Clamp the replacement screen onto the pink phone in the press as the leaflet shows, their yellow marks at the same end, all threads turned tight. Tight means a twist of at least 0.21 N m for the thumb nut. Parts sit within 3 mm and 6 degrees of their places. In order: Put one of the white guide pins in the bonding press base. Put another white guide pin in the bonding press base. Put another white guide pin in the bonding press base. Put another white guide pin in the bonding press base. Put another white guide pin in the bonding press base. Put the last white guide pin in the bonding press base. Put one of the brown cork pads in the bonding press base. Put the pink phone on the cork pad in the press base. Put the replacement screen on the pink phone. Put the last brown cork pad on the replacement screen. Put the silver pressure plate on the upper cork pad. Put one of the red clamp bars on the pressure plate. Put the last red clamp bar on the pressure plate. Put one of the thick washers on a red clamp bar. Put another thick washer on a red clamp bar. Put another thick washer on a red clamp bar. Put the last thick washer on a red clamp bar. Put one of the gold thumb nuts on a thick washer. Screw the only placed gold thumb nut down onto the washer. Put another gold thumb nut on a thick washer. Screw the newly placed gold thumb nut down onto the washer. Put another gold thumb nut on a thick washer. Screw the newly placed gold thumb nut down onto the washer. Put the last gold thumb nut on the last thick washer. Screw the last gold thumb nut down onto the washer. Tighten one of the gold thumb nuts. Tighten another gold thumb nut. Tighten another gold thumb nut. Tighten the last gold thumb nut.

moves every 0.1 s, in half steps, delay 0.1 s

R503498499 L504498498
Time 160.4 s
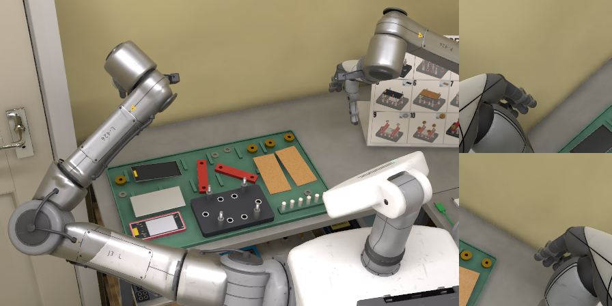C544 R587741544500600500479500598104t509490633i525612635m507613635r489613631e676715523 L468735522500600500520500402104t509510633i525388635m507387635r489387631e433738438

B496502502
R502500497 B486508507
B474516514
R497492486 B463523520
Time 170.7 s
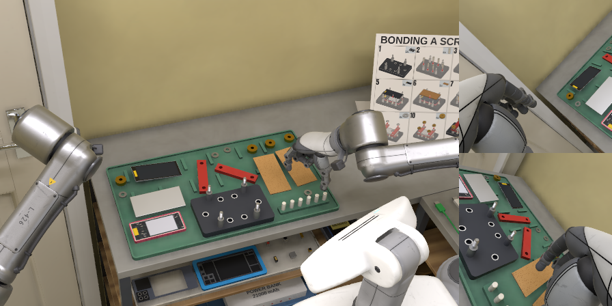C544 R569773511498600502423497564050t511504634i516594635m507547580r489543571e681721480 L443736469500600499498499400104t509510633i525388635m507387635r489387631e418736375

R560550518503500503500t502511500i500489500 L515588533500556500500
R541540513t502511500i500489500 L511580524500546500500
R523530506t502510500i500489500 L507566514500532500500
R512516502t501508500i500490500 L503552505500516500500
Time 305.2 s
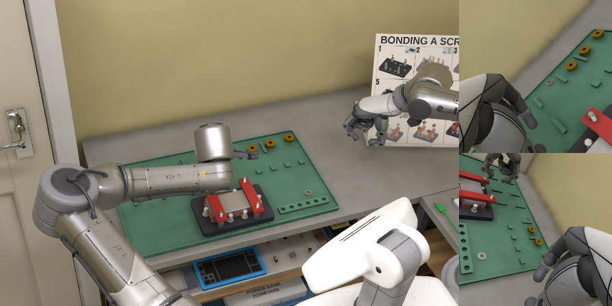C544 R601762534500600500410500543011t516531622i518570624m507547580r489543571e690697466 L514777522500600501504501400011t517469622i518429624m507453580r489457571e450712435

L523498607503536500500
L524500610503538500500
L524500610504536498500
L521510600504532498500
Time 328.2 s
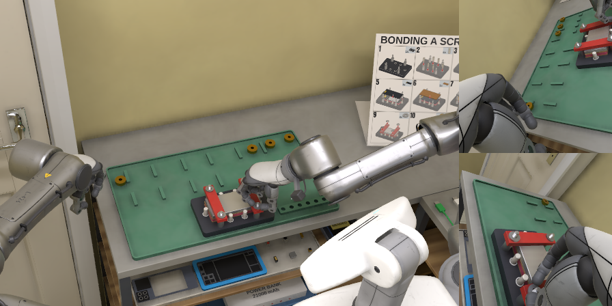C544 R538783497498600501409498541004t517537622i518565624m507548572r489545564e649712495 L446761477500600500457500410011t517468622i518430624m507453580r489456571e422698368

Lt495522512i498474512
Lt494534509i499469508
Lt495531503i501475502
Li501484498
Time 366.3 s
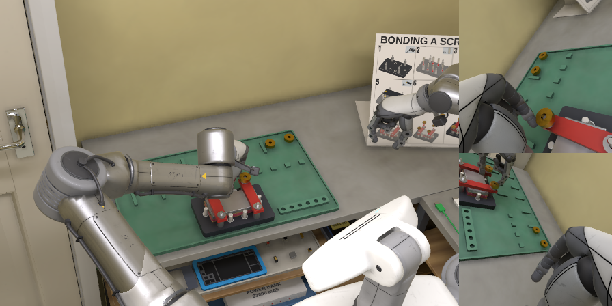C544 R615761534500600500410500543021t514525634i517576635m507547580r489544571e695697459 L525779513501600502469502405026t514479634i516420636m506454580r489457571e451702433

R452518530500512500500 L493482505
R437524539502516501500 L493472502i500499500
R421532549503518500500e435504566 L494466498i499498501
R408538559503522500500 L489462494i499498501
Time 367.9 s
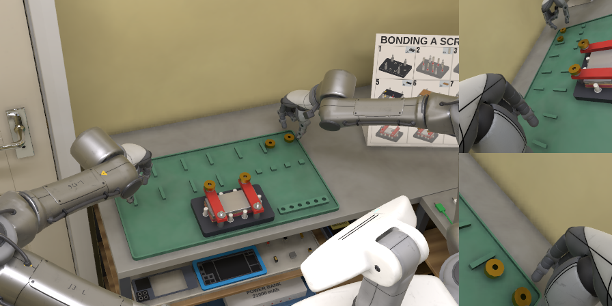C544 R562786569499600501436498576021t514525634i517576635m507547580r489544571e647711495 L465763486501600501460502408026t514479634i516419636m506454580r489457571e426691381

L411492458e489506450
R501500498 L424494463497502503500
L445492473497504503500
L462494480
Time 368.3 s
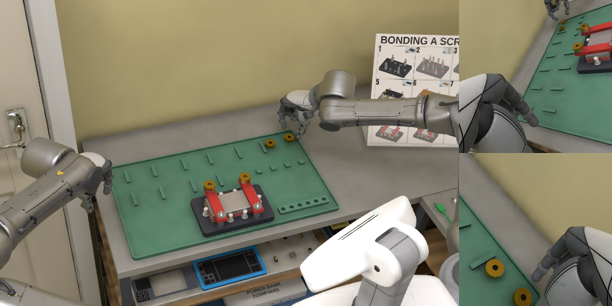C544 R562786569499600501436498576021t514525634i517576635m507547580r489544571e647711495 L449762478500600501458501409026t514479634i516419636m506454580r489457571e424692371

L483496489
L495498496
hold
L503498500500500500500
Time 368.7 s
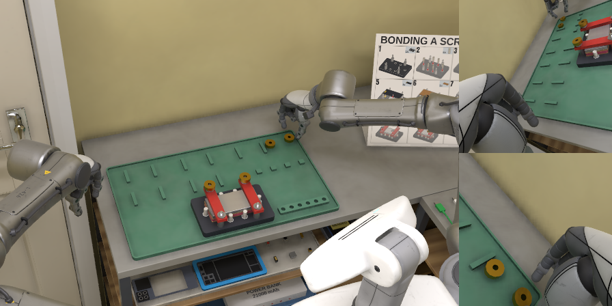C544 R562786569499600501436498576021t514525634i517576635m507547580r489544571e646711495 L445761477500600500457500410026t514479634i516419636m506454580r489457571e424693368

hold
hold
L504498498
R504498498 L507498498
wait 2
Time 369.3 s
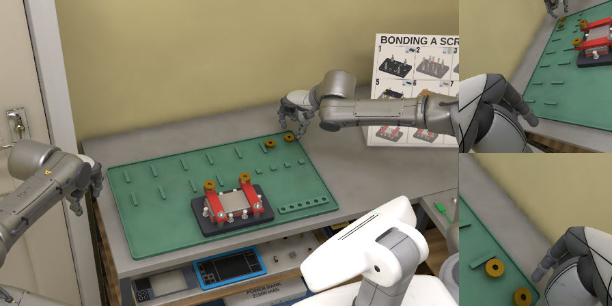C544 R563786569499600501436498576021t514525634i517576635m507547580r489544571e647711495 L446761477500600500457500410026t514479634i516419636m506454580r489457571e424693369

hold
R500512497
R498528499t500501500i499499500
R498532499t501504500i500496500
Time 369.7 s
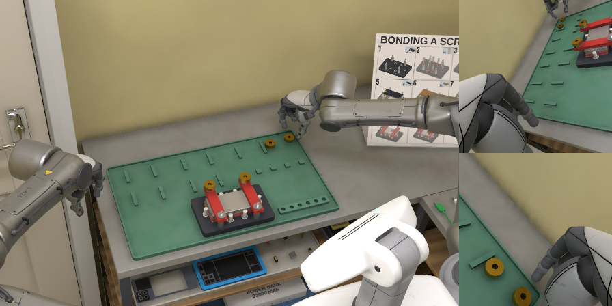C544 R562788569499600501436498576021t514525634i517576635m507547580r489544571e646713496 L446761477500600500457500410026t514479634i516419636m506454580r489457571e424693369

R500524500503500500500i500496500
R501512498t501504500i500496500
Rt501503500i500496500
hold
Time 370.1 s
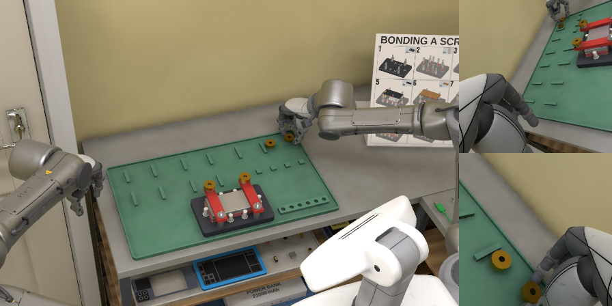C544 R562793569499600502436498576014t515530634i516572635m507547580r489544571e646715496 L446761477500600500457500410026t514479634i516419636m506454580r489457571e424693369

Rt501510498i502489497m500500499r500500499
Rt502526491i504474490m500500497r500500497
Rt504538483i506464482m500500496r500500497
R503496497t504535485i506467485r500500497
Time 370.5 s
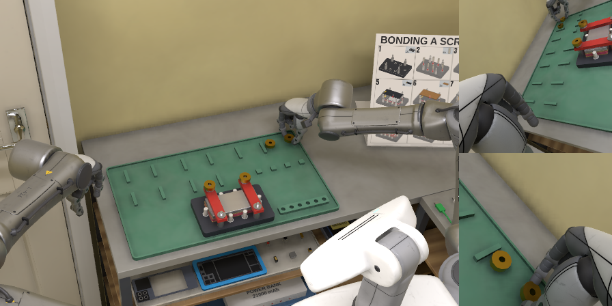C544 R562793569499600502436498576009t516532633i517568635m507547578r489544569e646715496 L446761477500600500457500410026t514479634i516419636m506454580r489457571e424693369

R503492497t504533486m500500497r500500497
R501478498t503530488i505470487m500500497r500500497e492488501
R501462498t502526490i504474490m500500497r500500497e494476498
R503442497t502521493i504479493m500500497r500501497e495466496
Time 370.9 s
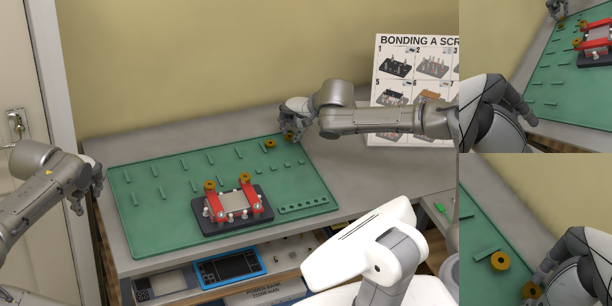C544 R562791569499600502436498576009t516533633i516568635m507547574r489544566e646714496 L446761477500600500457500410026t514479634i516419636m506454580r489457571e424693369

R499424492500498500500t501518494i503482494m500500497r500501497
R484420466500482500500t501514496i503485496m500500497r500501497
R467430436498464499500t500511497i502487496m500500497r500501498
R450456410498452499500t500511497i501488497m500501497
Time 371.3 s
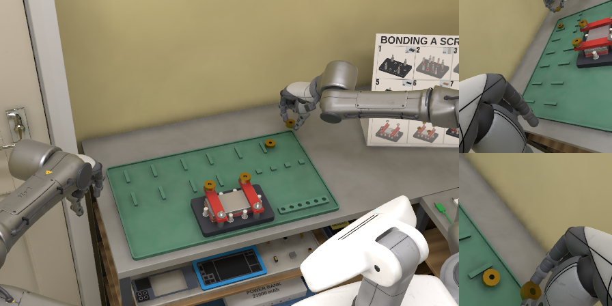C544 R561777567499600502431497573010t516533634i517569635m507547571r489545562e648705494 L446761477500600500457500410026t514479634i516419636m506454580r489457571e424693369

R439484391499444502500t500511497r500502499
R436500383497440500500t501514496i502486496e490500502 L503498500
R436502383498438499500t501514496e479502506
R436500383499438502500t500513497i502487496e474510510
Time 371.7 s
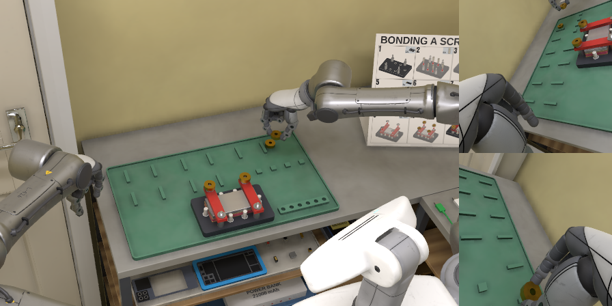C544 R548771545498600502409498541011t516532634i516569635m507548568r489547560e648702493 L446761477500600500457500410026t514479634i516419636m506454580r489457571e424693369

R434500381497438500500t500513497
R434500381497438500500t500512496
R434500381497438500500t500512496i502488496
R437500384497440500500t500511497i502489497e438524516
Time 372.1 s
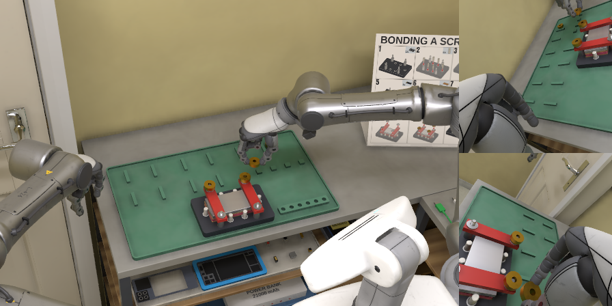C544 R534771520498600501400498495011t515532634i516569635m507548568r489547560e642704495 L446761477500600500457500410026t514479634i516419636m506454580r489457571e424693369

R441502389498444499500t500515496i502487496e432522514
R448504403498450499500t501520494i503482494e433528512
R458508422497460500500t501520494e441526509
R474516450499476502500t501520494i503481494
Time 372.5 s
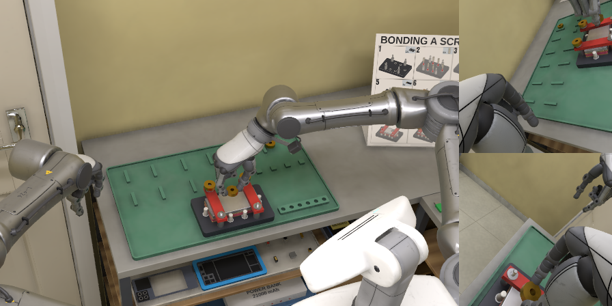C544 R521772497499600500410499455011t516532634i517569635m507548568r489547560e629708498 L446761477500600500457500410026t514479634i516419636m506454580r489457571e424692369

R487522471499490502500t501519494
R497516487t501519494i503482494
Rt501518495
Rt501516495i502484495
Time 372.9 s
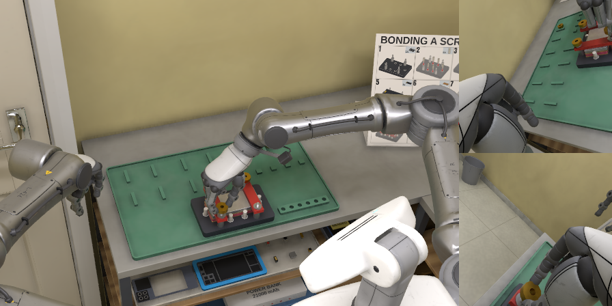C544 R517776489498600499416498446010t516532634i517569635m507548568r489547560e624711498 L446761477500600500457500410026t514479634i516419636m506454580r489457571e424693369

R503498497t500515496i501485495
Rt500514496i501486496
R500500500t501514496i502487496
R499504502t500513496
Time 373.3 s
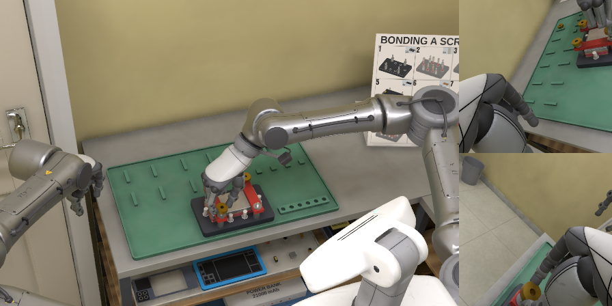C544 R517776489498600499416498446011t516532634i516569635m507548568r489547560e624712498 L446761477500600500457500410026t514479634i516419636m506454580r489457571e424693369

R500506500t500512497i502488497
R503506500t500512497
R504504498t500512497
R503504497t500512497i501489497
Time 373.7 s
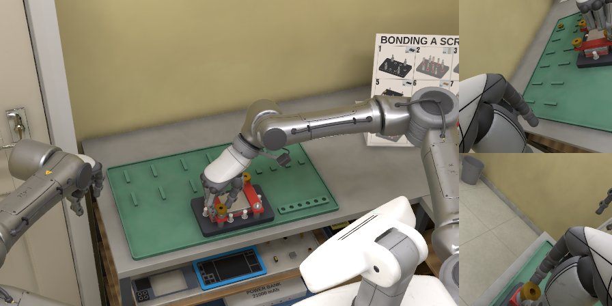C544 R517777490498600499416498446011t515532634i517569635m507548568r489547560e623713498 L446761477500600500457500410026t514479634i516419636m506454580r489457571e424693369

R501504498t500510497i501491497
Rt500509498i501492498
Rt500508498i501494498
Rt500512497i501491497
Rt501514497i502489497
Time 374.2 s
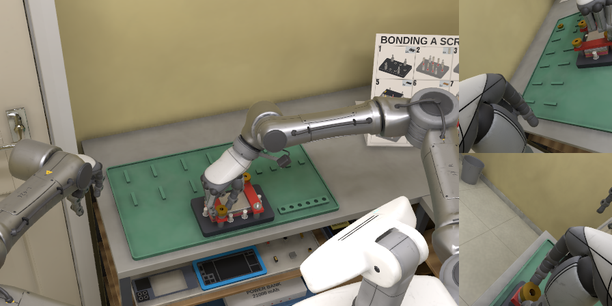C544 R517778490498600499416498446011t515531634i517568635m507548568r489547560e623713499 L446761477500600500457500410026t514479634i516419636m506454580r489457571e424693369

Rt501517495i502486496
R501500498500504500500t501519494i503484495
R501500498500530500500t501518495i502485495
R503500500502556501500t501516496i502486496e513432487
R503500500502568501500t501516495i502487496
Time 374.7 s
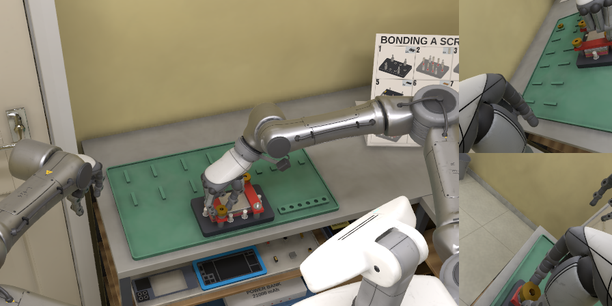C544 R517778490499600499409499459011t515531634i517568635m507548568r489547560e624711498 L446761477500600500457500410026t514479634i516419636m506454580r489457571e424693369

R504500498500568500500t501515496e512468492
R504502495499566502500t500514496i501489497e524546509
R503502497500572503500t501513496e522590518
R504500498502584501500t501513496i501490497
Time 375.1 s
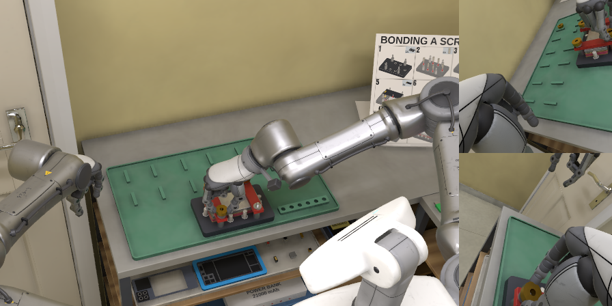C544 R517778490499600500400499509011t515531634i517568635m507548568r489547560e628704497 L446761477500600500457500410026t514479634i516419636m506454580r489457571e424693369

R503500497502584501500t500512497
R501500498502550501500t501513496i502487496
R501500498502518501500t501515496i502486496
Rt501517495i502485495
